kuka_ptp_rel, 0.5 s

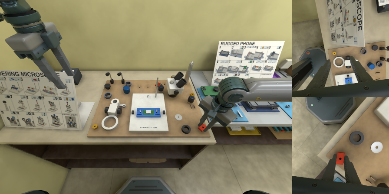R joints 98 62 -112 139 -99 77 -46, 408 -290 41, 0 0 -100, 84 54 0, 23. L joints 116 58 -88 121 114 -102 -24, 465 297 299, 0 0 -100, 100 0 0, 63. Torso joints 624. Base. Head 0 48. Camera 134 0 568, 67 0 -74, 0 -100 0

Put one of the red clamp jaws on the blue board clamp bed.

R: PTP_REL {A1 4.58, A2 -14.40, A3 5.18, A4 -4.60, A5 9.61, A6 1.22, A7 21.18}
R: GRIP(15.9)
L: PTP_REL {A1 0.20, A2 -0.11, A3 0.09, A4 -0.20, A5 0.21, A6 -0.20, A7 -0.01}
SET_torso({t1 -2.3})
